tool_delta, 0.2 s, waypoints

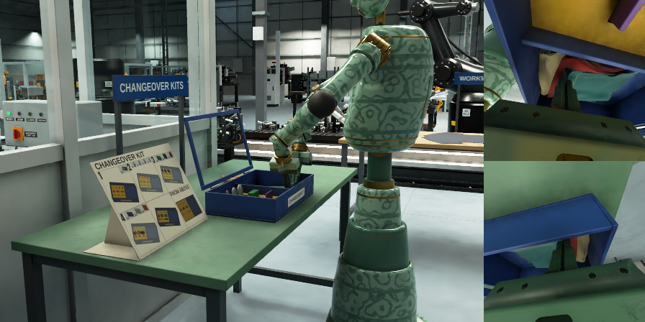R 219 442 2020, -17 91 -37, 91 0 -41, 2. L 181 443 1937, 16 91 37, -91 0 41, 2. Base. Camera 504, 0 17 98, 100 1 0

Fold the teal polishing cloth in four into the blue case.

R500500501501500499498 L501500500499501501498 B500501500
